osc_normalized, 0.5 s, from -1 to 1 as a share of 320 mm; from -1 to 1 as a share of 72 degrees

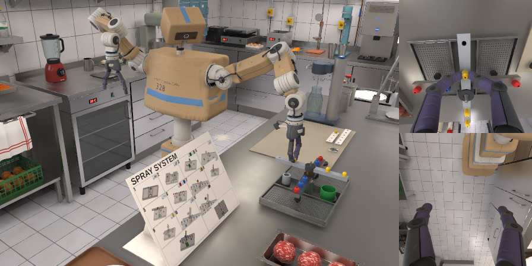R 287 -192 290, 0 0 -100, 0 100 0, 126, tips 0 -74 146, 0 74 147. L 199 699 143, -1 10 -99, -100 2 1, 8, tips 0 12 146, 0 -12 146. Base. Camera 1410 1066 774, -76 -51 -40, -56 83 1

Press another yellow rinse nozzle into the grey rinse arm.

[0.001, 0.000, 0.000, 0.000, 0.000, 0.000, -1.00, 0.000, 0.000, 0.000, 0.000, 0.000, 0.000, 0.001, 0.000, 0.000, 0.000, 0.000, 0.000, 0.78, 0.000, 0.094, 0.046, 0.000, -0.128, 0.077, 0.000, 0.000, 0.000]
